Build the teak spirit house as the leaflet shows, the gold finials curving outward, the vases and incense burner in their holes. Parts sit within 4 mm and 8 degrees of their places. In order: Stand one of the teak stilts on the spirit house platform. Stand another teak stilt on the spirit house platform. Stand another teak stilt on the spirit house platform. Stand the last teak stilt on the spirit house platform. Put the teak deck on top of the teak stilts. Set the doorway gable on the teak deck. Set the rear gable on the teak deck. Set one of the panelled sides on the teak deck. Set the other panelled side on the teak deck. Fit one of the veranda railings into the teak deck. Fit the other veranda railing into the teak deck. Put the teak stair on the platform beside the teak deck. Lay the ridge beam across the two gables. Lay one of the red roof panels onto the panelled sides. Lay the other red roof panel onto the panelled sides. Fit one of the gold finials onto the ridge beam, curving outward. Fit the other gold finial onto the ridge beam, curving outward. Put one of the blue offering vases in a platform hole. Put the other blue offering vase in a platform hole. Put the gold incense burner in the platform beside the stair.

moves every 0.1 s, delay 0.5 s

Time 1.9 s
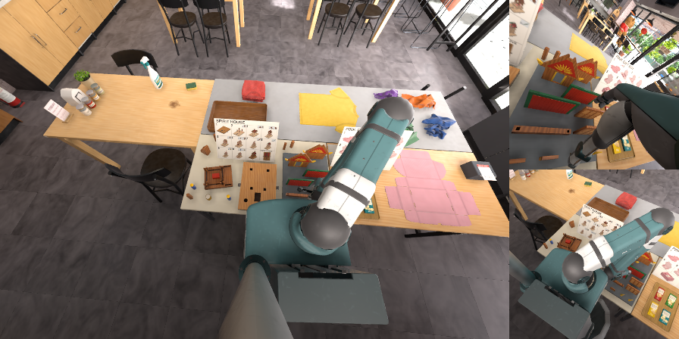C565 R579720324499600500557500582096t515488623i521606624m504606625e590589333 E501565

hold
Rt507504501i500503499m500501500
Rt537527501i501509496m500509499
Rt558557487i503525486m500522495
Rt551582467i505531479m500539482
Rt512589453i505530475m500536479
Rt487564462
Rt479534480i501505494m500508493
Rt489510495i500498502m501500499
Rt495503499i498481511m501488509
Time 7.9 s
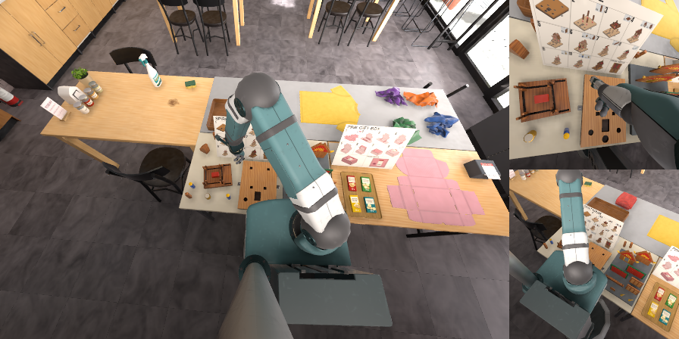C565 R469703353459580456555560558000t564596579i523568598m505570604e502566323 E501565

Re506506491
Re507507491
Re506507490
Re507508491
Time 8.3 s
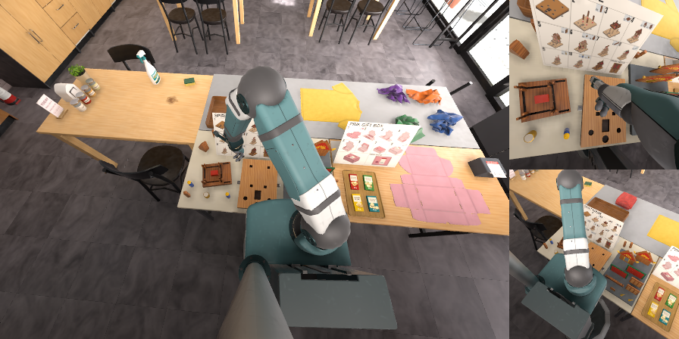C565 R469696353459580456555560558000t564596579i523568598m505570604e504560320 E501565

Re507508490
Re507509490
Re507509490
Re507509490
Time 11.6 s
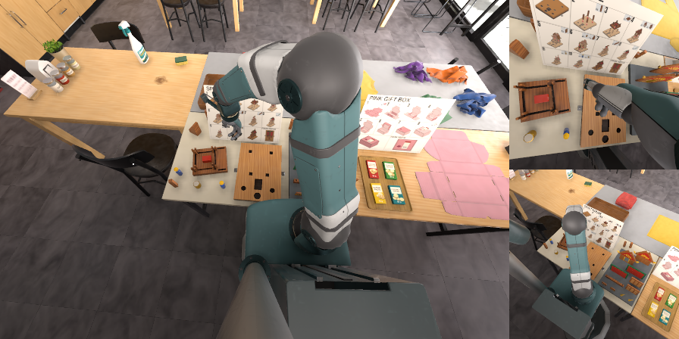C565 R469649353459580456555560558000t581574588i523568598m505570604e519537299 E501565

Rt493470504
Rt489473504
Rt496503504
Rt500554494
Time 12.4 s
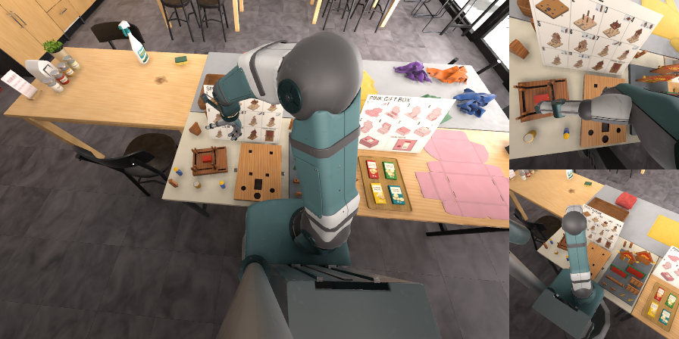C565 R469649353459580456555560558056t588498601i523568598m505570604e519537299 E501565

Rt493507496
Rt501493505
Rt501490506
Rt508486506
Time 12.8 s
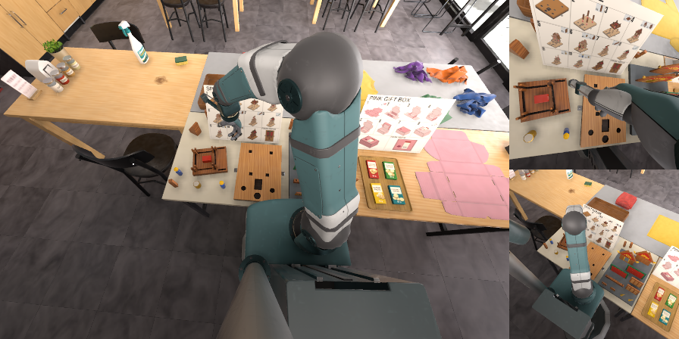C565 R469649353459580456555560558000t571589583i523568598m505570604e519537299 E501565

Rt525468507
Rt527465505
Rt522463505
Rt510467504
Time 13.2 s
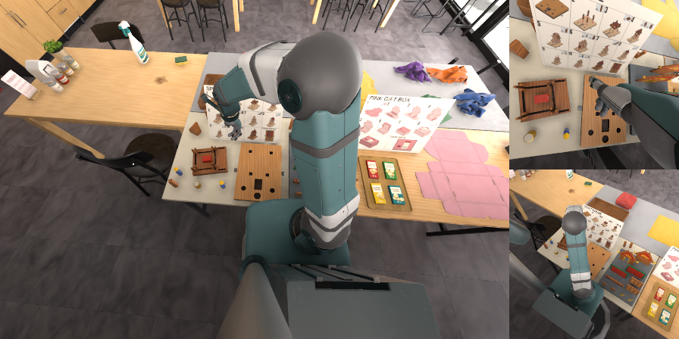C565 R469649353459580456555560558000t566591583i523568598m505570604e519537299 E501565

Rt504470504
Rt498472506
Rt497472504
Rt496472502
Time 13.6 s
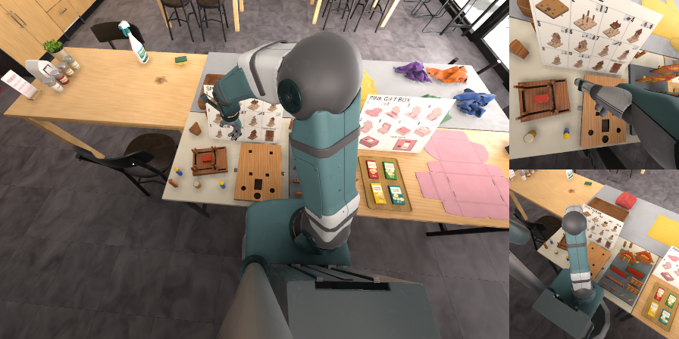C565 R469649353459580456555560558000t591559591i523568598m505570604e519537299 E501565

Rt493473502
Rt488480505
R499500500t486488508
R496502498500501500500t485493509
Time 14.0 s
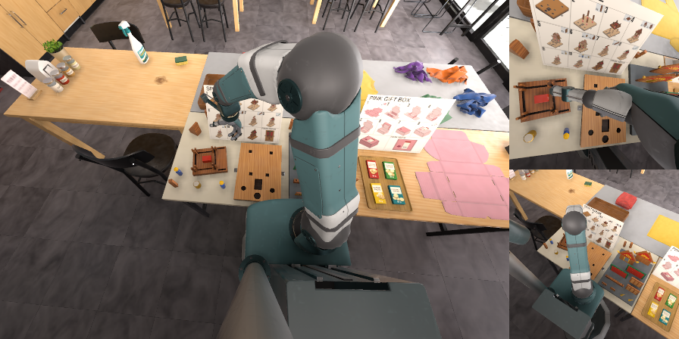C565 R469649353459580456555560558031t596523597i523568598m505570604e519537299 E501565

R490505496t484496509
R481510494500501500500t483497508
R472514491500502500500t483498508
R464518488500503500500t481498507
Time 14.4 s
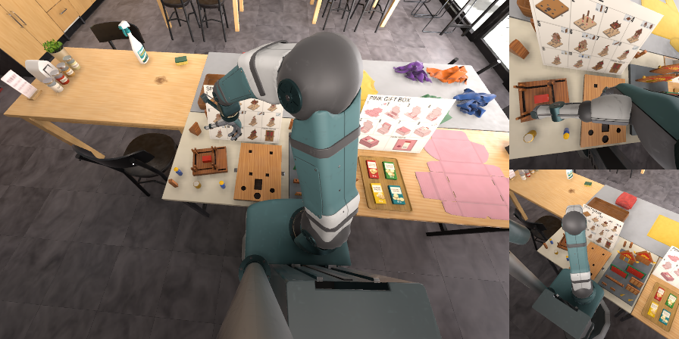C565 R469649353459580456555560558061t585493602i523568598m505570604e519537299 E501565

R458521486500504500500t480498506
R456523485501504500500t480499505
R456523485501505501500t480500504
R456522485501505501500t480501503
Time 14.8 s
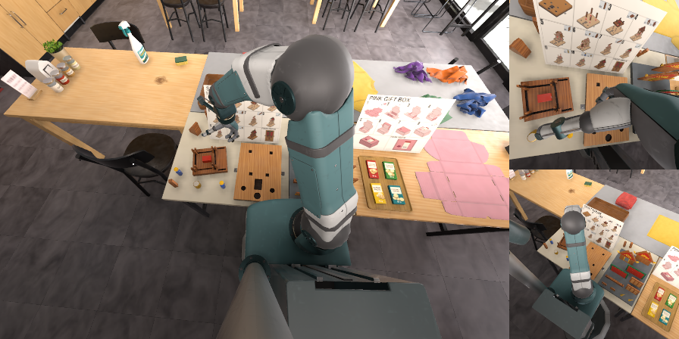C565 R461653350458580457556560557066t563488614i523568598m505570604e514539300 E501565

R456522485500505500500t480502502
R456523485500506500500t483502501
R456523485500507501500t490501500
R456522485501507501500
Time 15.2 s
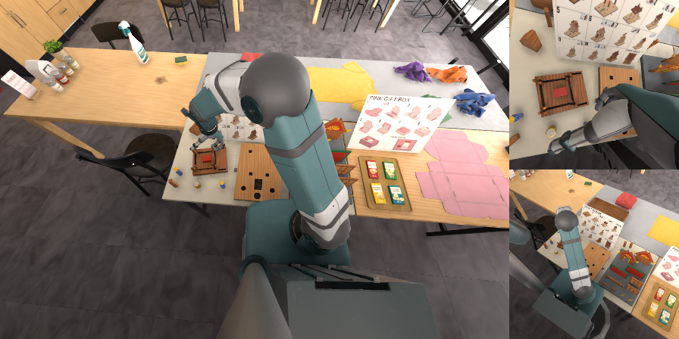C565 R444662344456580459559560554068t541486621i523568598m505570604e502547302 E501565

R456522485500507501500
R456522486500507500500
R457522486500507501500
R462520487500506501500
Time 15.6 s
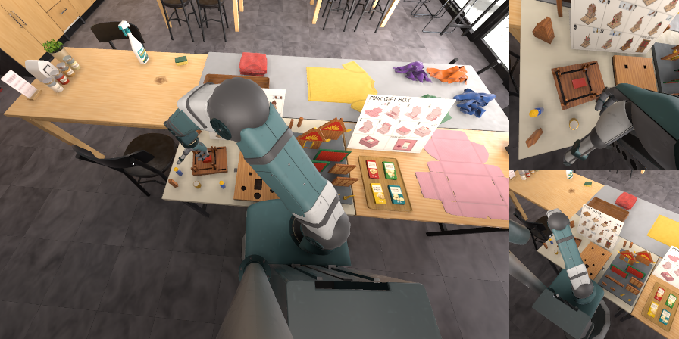C565 R425672338453580463563560549066t518488623i523568598m505570604e488558301 E501565

R469516489500506501500
R479511493500504501500
R488506496500502501500
R494502498
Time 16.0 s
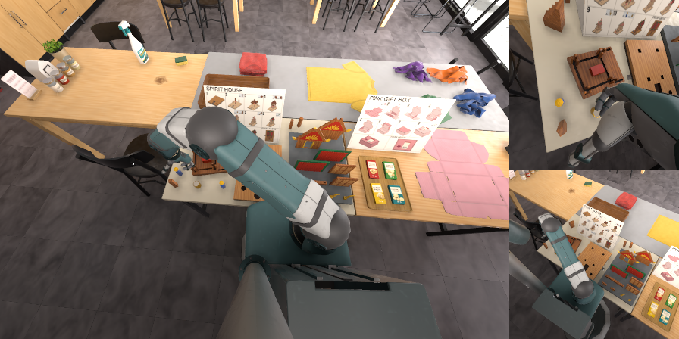C565 R405682331450580468568560542066t516488623i523568598m505570604e476572299 E501565

hold
R501500500500501500500
hold
hold
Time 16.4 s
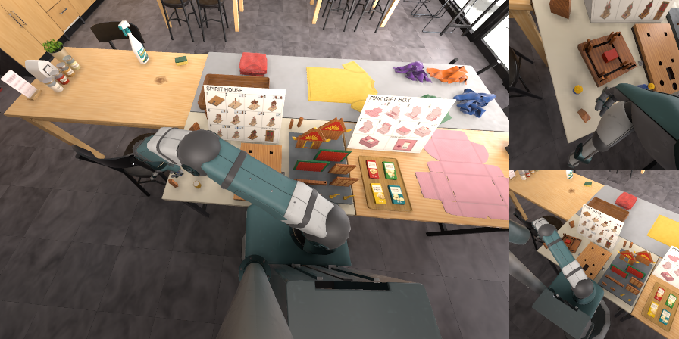C565 R393688327447580472571560537066t516488623i523568598m505570604e470582297 E501565

Rt500511502
Rt499523502
Rt499527502
Rt500524500
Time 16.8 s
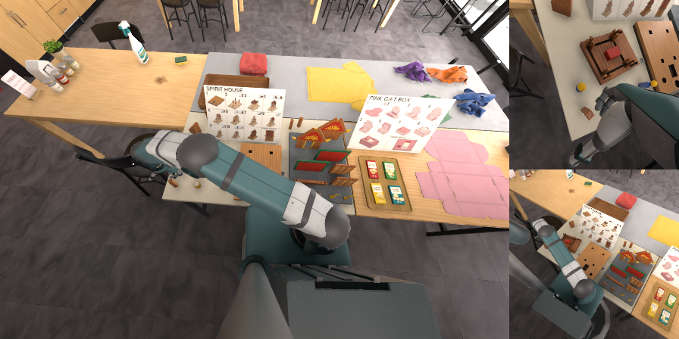C565 R392689327447580473571560536066t516488623i523568598m505570604e470582297 E501565

R500500500t500515499
hold
hold
hold
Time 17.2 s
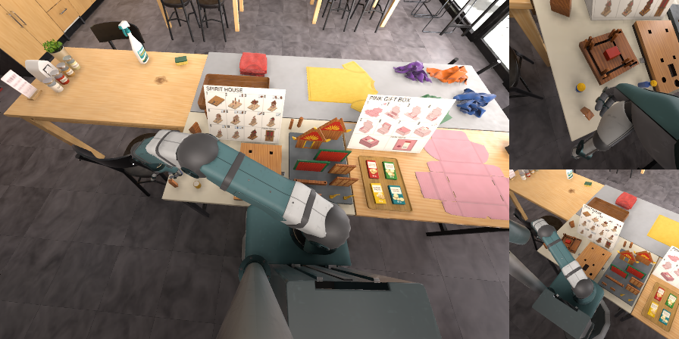C565 R392689327446580473571560536047t515507625i523568598m505570604e470582297 E501565

Rt500501500
hold
hold
R500504500
R500510499500501500500
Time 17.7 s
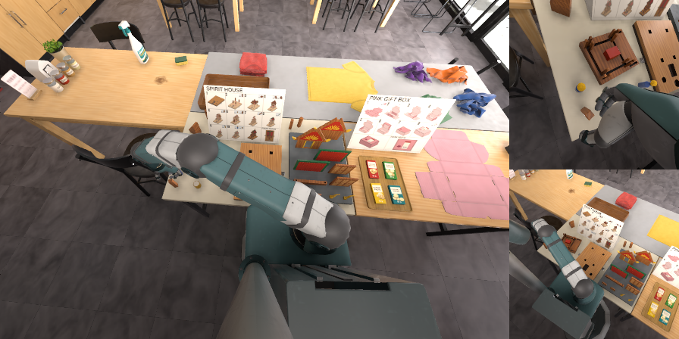C565 R392689327446580473571560536032t515522624i523568598m505570604e470582297 E501565

R500518499500502500500
R500522499
R501523499500501500500
R500520500
R499514499
R498508499
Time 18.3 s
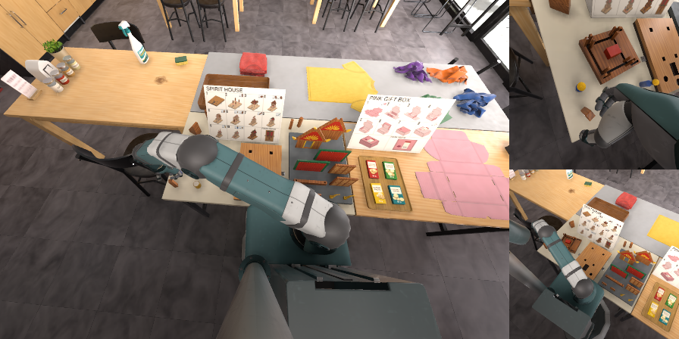C565 R392693326446580473572560535032t515522624i523568598m505570604e469585297 E501565

R499504499
hold
hold
Rt500508500
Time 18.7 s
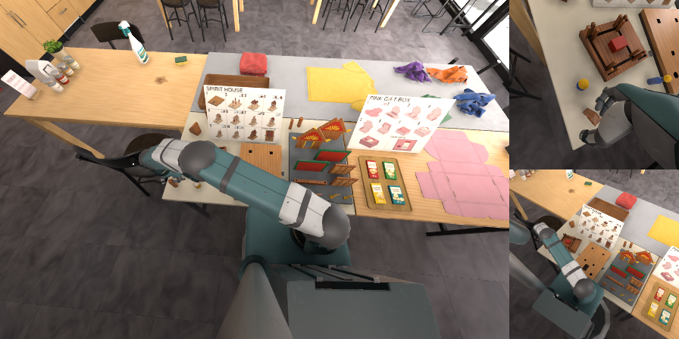C565 R392702326446580474572560535032t515522624i523568598m505570604e467591298 E501565

Rt499511500
Rt501518496
Rt502518495
Rt503518495
Rt502513496
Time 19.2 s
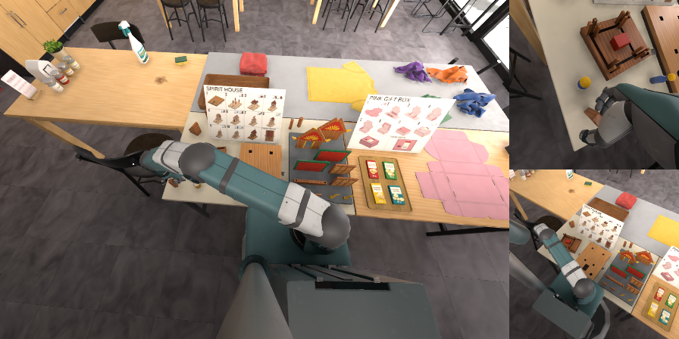C565 R391703326446580474572560535032t515522624i523568598m505570604e467592298 E501565

Rt502513496
Rt502515493
Rt503517492
Rt502518490
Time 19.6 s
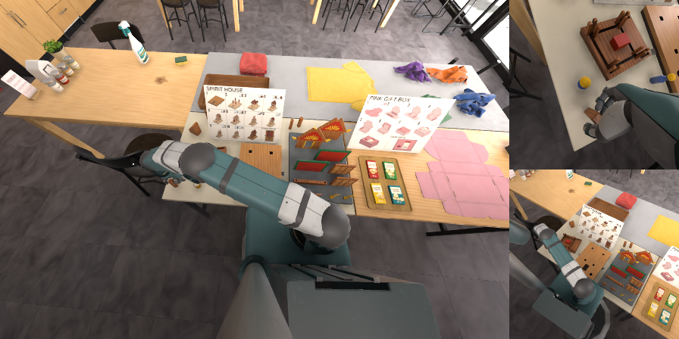C565 R391703326446580474572560535011t516543621i523568598m505570604e467592298 E501565

Rt502519490
Rt502519489
R500500500
R500496500
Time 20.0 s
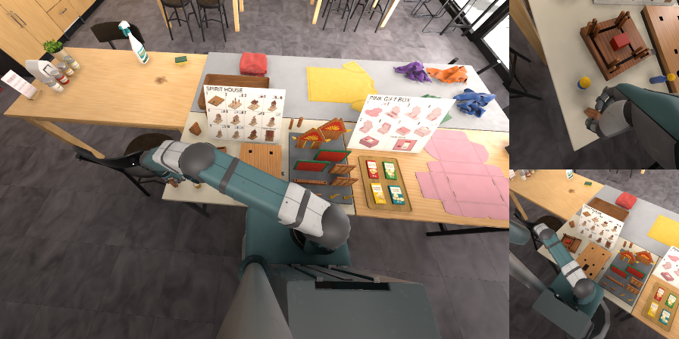C565 R391702326446580474572560535010t517546621i523569598m505572604e467592298 E501565

R500490500
R500485500
R500484500
R500488500
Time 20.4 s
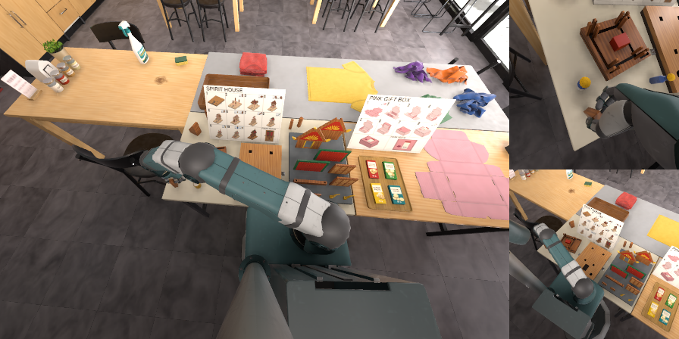C565 R391702326446580474572560535009t517547620i523570597m505572604e467592298 E501565

R500493500
hold
R500499500
hold
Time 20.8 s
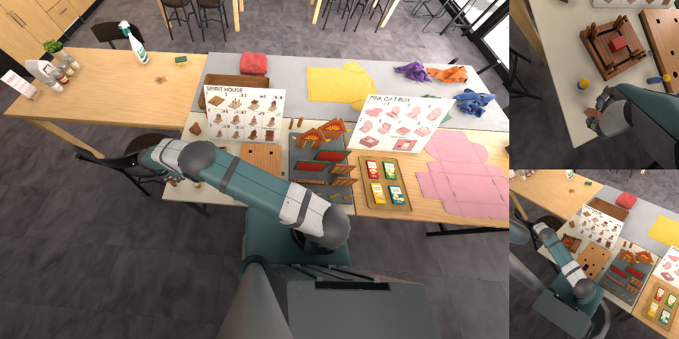C565 R391698326446580474572560535010t517547620i523571598m505573604e468588297 E501565

hold
R503495500
R508490501500499500500
R519486503
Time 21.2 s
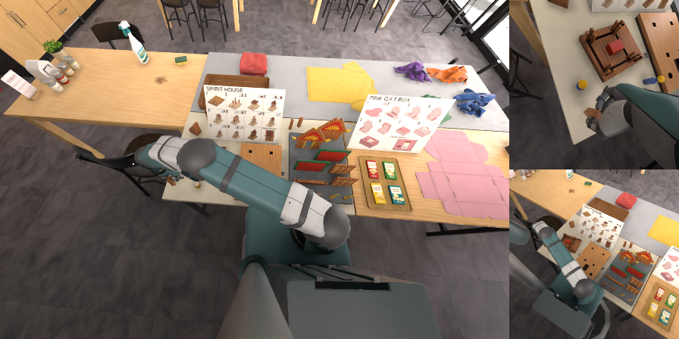C565 R391695326446580474572560535010t517547620i523571598m505573604e468587297 E501565

R532487505500499500500
R544490507
R551493508500499500500
R554496508
R554498508
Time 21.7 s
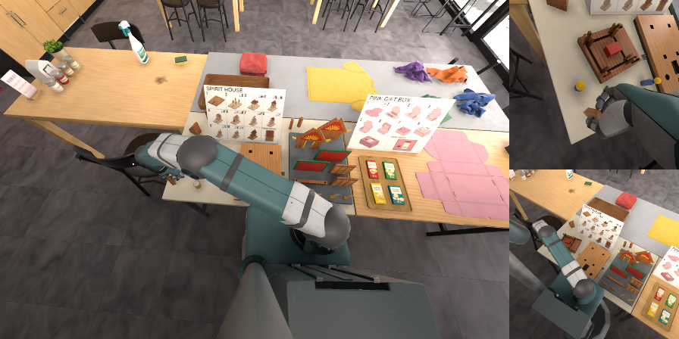C565 R395692327446580473572560535010t517547620i523571598m505573604e471581298 E501565

R554498508
R554498508
R554499509500502500500
R554499510500503500500
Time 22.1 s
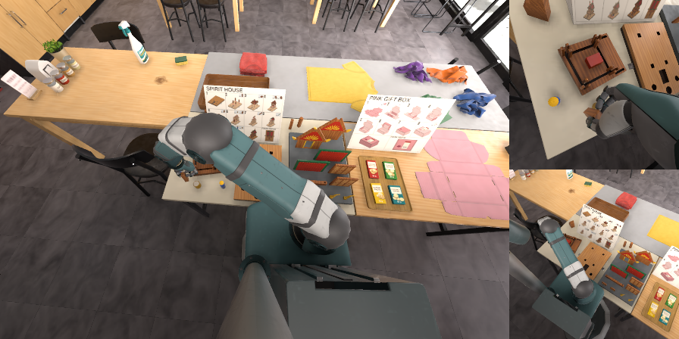C565 R419688330446580473571561536010t517547620i523571598m505573604e480566300 E501565

R554499512500503499500
R553499515499504499500
R552499517500506499500
R551498519500507500500
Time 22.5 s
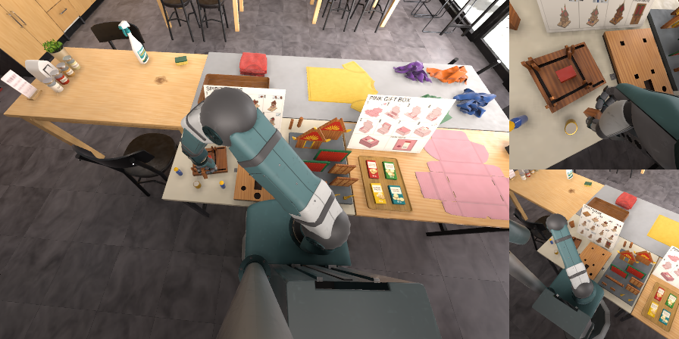C565 R440688334445580474571561536010t517547620i523571598m505573604e491556304 E501565

R550498521500507500500
R549499524500507500500
R548499527500508500500
R547498528500508500500
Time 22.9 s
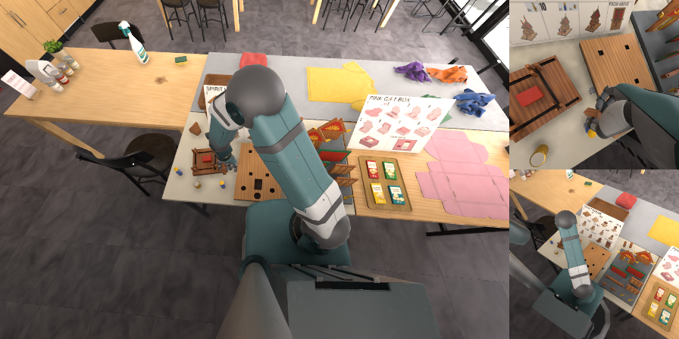C565 R466687342444580478574560530010t517547620i523571598m505573604e502551309 E501565

R546498529500508500500
R545499531500508500500
R544500532500508500500
R544501532500507500500
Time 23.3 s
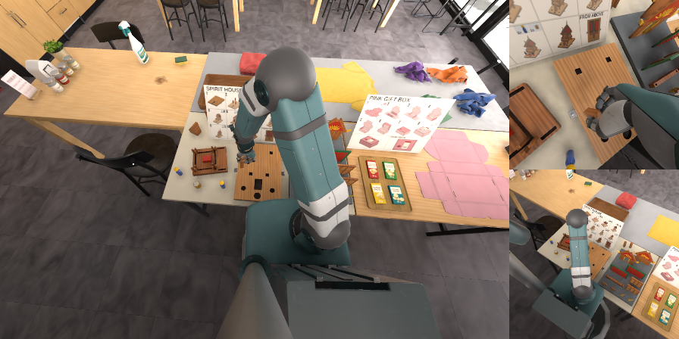C565 R485687351442580484576560523010t517547620i523571598m505573604e515548315 E501565

R540505529500506500500
R534509525500505500500
R522513517
R511514509
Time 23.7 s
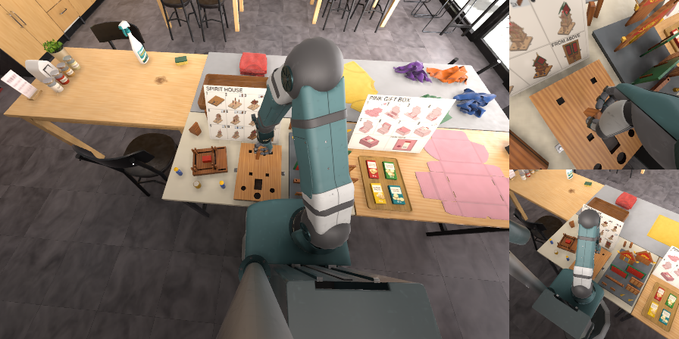C565 R505686365440580491579560513010t517547620i523571598m505573604e526549321 E501565

R504511504
R501506501
R500502500
hold
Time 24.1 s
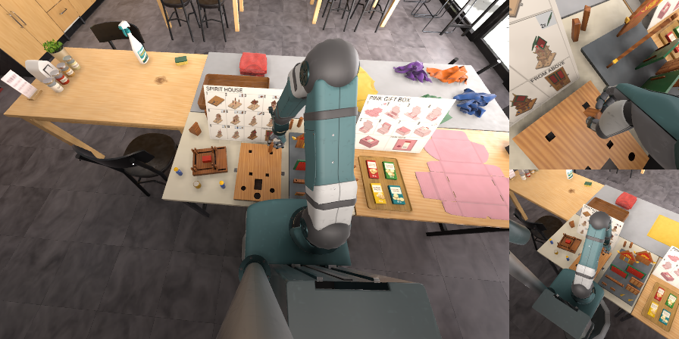C565 R519690375440580494579560508010t517547620i523571598m505573604e534554328 E501565

hold
hold
R500500500
hold
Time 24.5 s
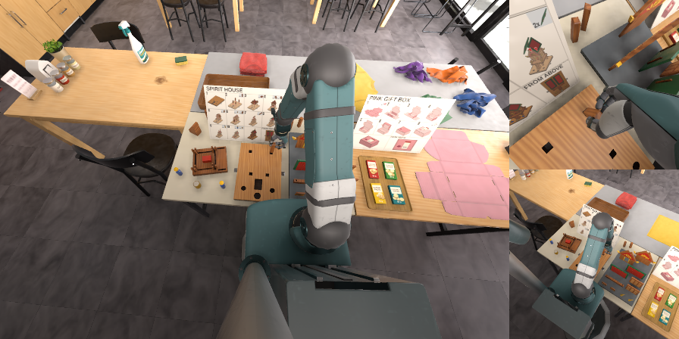C565 R520693376440580495579560508010t517547620i523571598m505573604e535556330 E501565

hold
R500503499500501500500
R501507499
R501510499
R500510500499500500500
R498509500
R498508500
R497507500500499500500
R497505499
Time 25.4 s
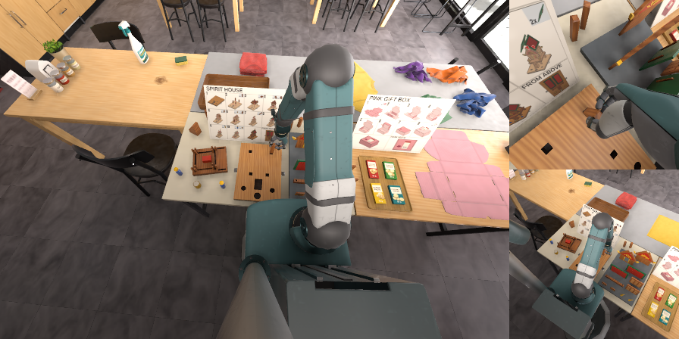C565 R520695376440580495580560507010t517547620i523571598m505573604e535558331 E501565

R498503499
hold
R499502500
hold
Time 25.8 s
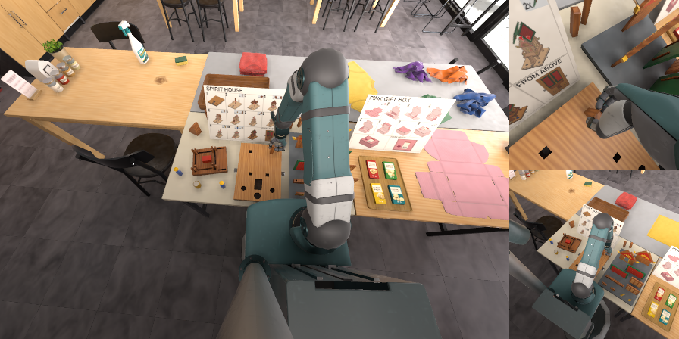C565 R520699376440580495580560507010t517547620i523571598m505573604e534561333 E501565

Rt498490504i500499500m500499500
Rt500486503
Rt503484504
Rt503486502i500501500m500501500
